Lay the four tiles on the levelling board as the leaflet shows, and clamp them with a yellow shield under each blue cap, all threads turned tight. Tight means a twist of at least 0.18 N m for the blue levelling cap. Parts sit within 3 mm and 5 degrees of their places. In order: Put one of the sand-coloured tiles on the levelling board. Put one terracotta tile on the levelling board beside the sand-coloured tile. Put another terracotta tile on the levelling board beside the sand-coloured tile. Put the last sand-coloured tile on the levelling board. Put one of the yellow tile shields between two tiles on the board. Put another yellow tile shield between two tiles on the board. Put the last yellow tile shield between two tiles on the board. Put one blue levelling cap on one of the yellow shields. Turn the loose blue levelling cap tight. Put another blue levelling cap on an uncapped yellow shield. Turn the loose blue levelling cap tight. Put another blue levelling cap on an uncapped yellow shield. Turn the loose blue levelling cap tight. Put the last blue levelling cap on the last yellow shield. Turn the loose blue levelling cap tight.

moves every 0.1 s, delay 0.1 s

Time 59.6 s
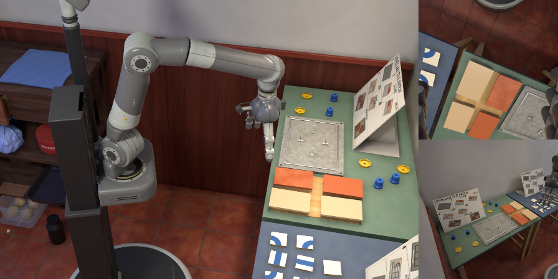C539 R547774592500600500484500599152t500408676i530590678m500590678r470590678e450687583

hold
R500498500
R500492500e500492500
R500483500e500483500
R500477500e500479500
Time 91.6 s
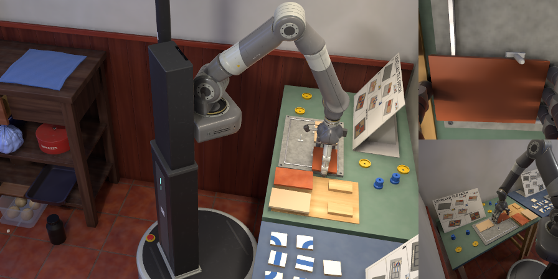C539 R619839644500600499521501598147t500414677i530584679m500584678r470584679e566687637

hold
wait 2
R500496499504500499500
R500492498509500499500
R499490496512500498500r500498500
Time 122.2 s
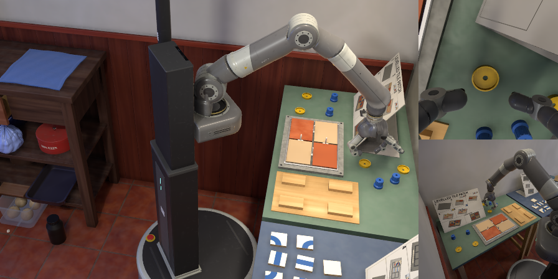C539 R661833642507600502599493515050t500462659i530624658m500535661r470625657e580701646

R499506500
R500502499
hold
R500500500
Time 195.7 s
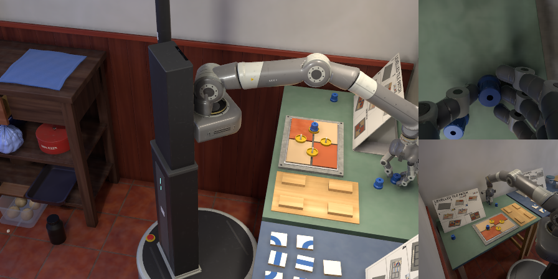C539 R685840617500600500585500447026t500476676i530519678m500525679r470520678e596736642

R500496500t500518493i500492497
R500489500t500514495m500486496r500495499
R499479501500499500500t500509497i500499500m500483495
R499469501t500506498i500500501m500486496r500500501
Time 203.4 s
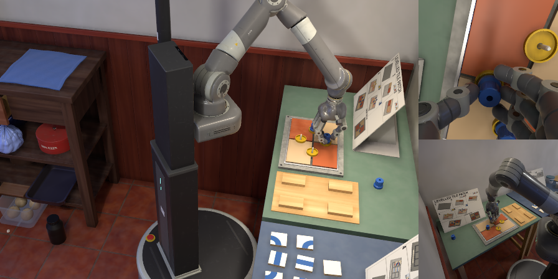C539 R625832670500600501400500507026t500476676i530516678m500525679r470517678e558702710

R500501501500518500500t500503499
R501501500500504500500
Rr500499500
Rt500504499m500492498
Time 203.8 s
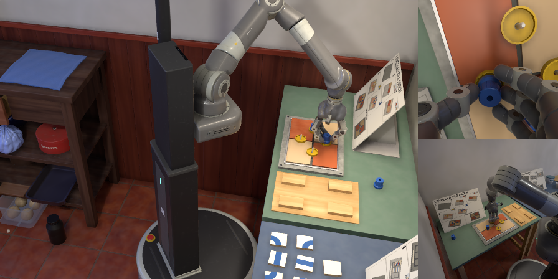C539 R625832670500600500409500542026t500476676i530516678m500525679r470517678e558707715

Rt500502499m500496499
Rt500499500m500499500r500501500
Rt500498500i500502500m500501500r500502500
R500501501t500497500i500503500m500503500r500504500
Rt500496500i500505500m500504500r500505500
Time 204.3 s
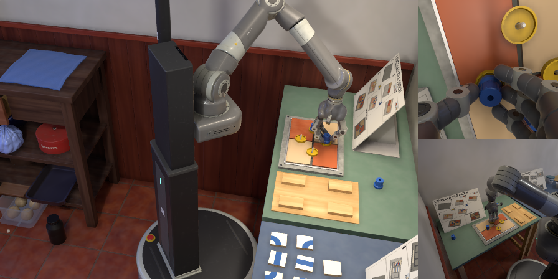C539 R625832670500600500409500542028t500476676i530516678m500527679r470517678e558707715

Rt500494500i500511500m500506499r500509500
Rm500503499r500508500
Rm500499500
Rm500497500r500503501
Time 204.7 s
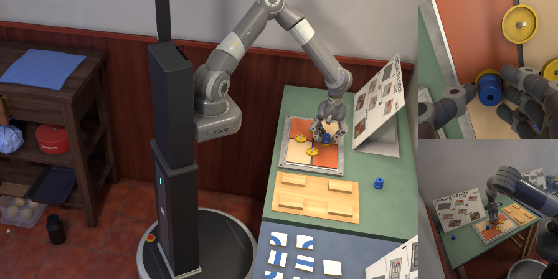C539 R625832670500600500409500542038t500471676i530525678m500532678r470525678e558707715

hold
R500500500500488500500
R499500500500467500500
R499500500500454500500
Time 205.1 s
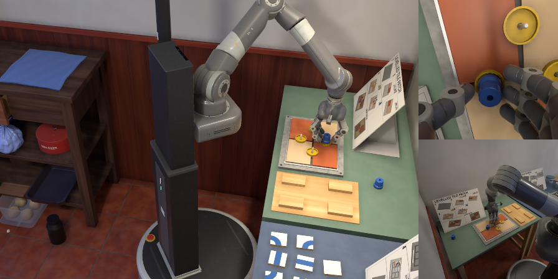C539 R625832670500600500406500535037t500469676i530528678m500529678r470528678e558706714

R500499500500450500500
R500499500501449500500
R499499500501449500500
R499500499500449499500
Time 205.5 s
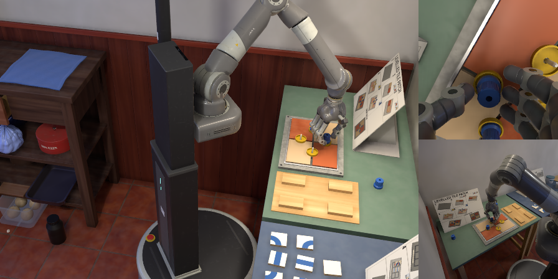C539 R625832670500600501408500461037t500469676i530528678m500529678r470528678e560698704

R500500500500449499500
R500500500500449500500
R500499499500450500500
R500499500500450500500
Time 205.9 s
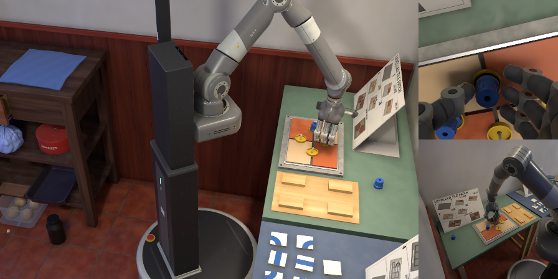C539 R625832670500600500464500407037t500469676i530528678m500529678r470528678e561692693

R500500500501450500500
R501500500501449500500
R501499500500449500500
R500500500500450500500
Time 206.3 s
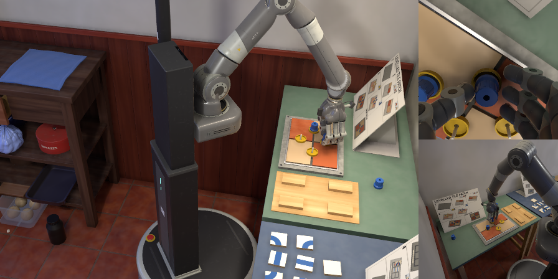C539 R625832670500600501540501408037t500469676i530528678m500529678r470528678e563688683

R500500501500450500500
R501500500500449500500
R500500500501449500500
R500500500501450500500
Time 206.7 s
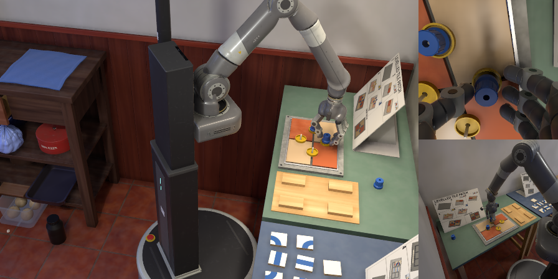C539 R625832670500600500594500465037t500469676i530528678m500529678r470528678e564686674

R500500500500450500500
R500500501500450500500
R499500501500450500500
R499499500500450500500
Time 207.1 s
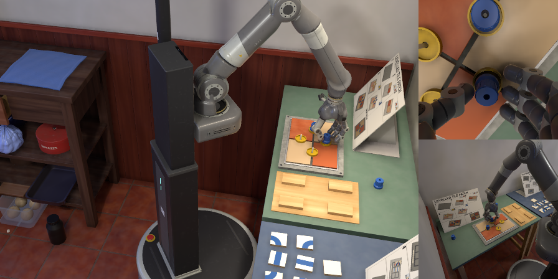C539 R625832670500600500591500541037t500469676i530528678m500529678r470528678e565685665

R499500500501449500500
R500500500501449500500
R500500499500449500500
R499500500500450500500
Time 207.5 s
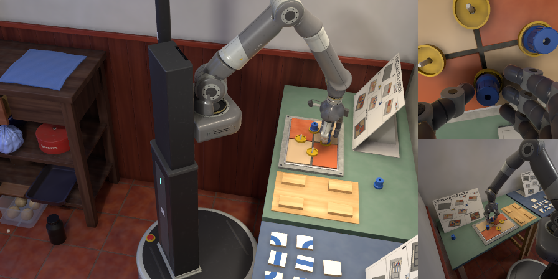C539 R625832670500600501535500594037t500469676i530528678m500529678r470528678e566685657

R499500501500450500500
R500500500500449500500
R500500499500449500500
R500500499501450500500
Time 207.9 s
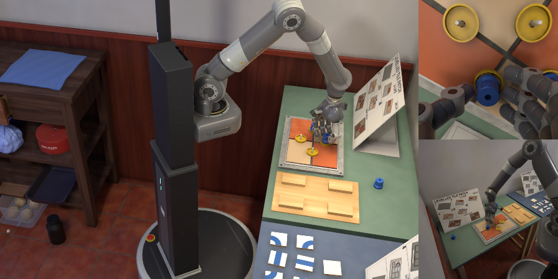C539 R625832670500600500457500591037t500469676i530528678m500529678r470528678e567686649

R499500500501450500500
R500500500500450499500
R500500500500449499500
R499500500500461500500
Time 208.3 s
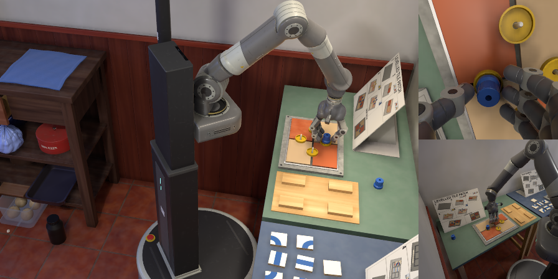C539 R625832670500600500406500534037t500469676i530528678m500529678r470528678e567688640

R500500499500482500500
hold
hold
Rt500505500i500497501m500495500r500495500
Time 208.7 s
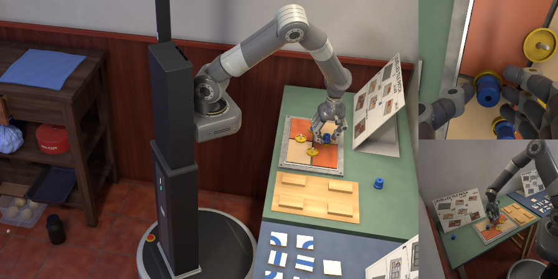C539 R625832670500600500400500498037t500469676i530528678m500529678r470528678e568689637

Rt500506500i500496501m500494500r500494500
Rm500494500r500494500
Rt500506500i500494500m500494500r500495500
Rt500505499i500497499m500497499r500497499
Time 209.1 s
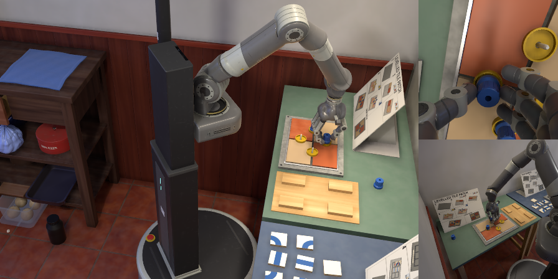C539 R625832670500600500400500499028t500473676i530525679m500525679r470523679e568689637

Rt500514495i500493497m500492497r500493497
R500500500500504500500t500522491i500490496m500487495r500490496
R499501500500522500500t500519492i500493497m500488496r500492497
R498500501500541500500i500495499m500486496r500495499
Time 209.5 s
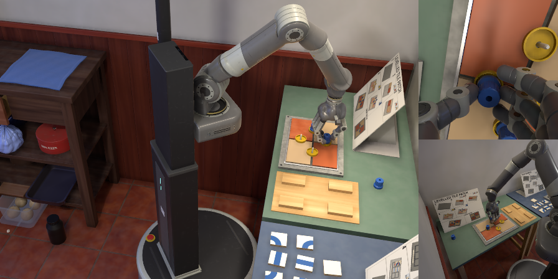C539 R625832670500600500400500501025t500477676i530518676m500524678r470516676e568689637

R498500501500550500500t500515494
R498500501501552500500t500514495i500500501m500486496r500500501
R499500501501551500500t500513495
R499500501500551500500t500511496i500502501m500488497r500502501
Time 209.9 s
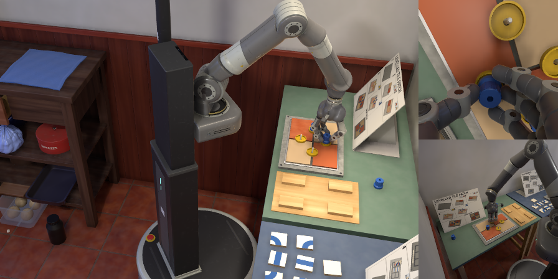C539 R625832670500600501424500566024t500478675i530513675m500525679r470511675e567687643

R499500502500552500500t500510496m500489497
R500500502500551500500t500509497m500490497r500502500
R500500501500551500500t500509497i500502500m500489497r500502500
R500500501500551500500t500508497e497497524
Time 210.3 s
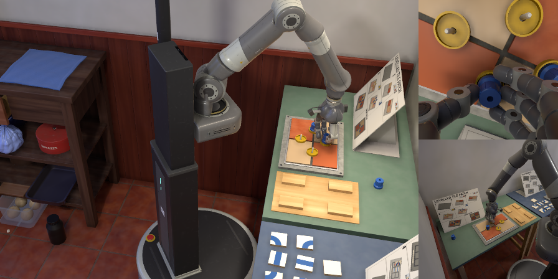C539 R624832670501600501493499600025t500477675i530515676m500525679r470513676e566685651

R501500501500551500500
R501500501500551500500t500510497m500488497
R501500501500551500500t500511496i500499500r500499500
R501500500499551500500t500512496m500487496
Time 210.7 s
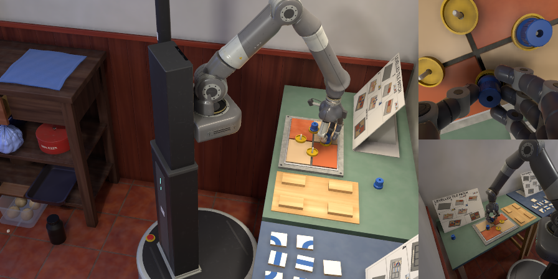C539 R624832670501600501566499575025t500477675i530516676m500525679r470515676e565684661

R501500500499551500500i500498500
R501500500500551500500r500499500
R501500500500551500500
R501500499500551500500
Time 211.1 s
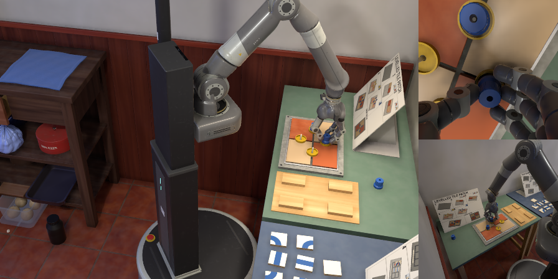C539 R624833671501600500600499506025t500477675i530515676m500525679r470514676e564685670

R501500499500551500500t500510497i500501500m500488497r500501500
R501500499500551500500
R500500499500551500500t500509497
R500500499500551500500
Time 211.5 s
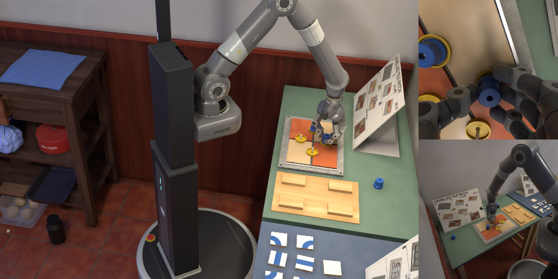C539 R625833671501600500574500433025t500477676i530515676m500525679r470514676e563686679

R500500499500551501500i500501500
R500501499500551501500t500509497m500489496
R499501499500550500500
R499500499500550500500
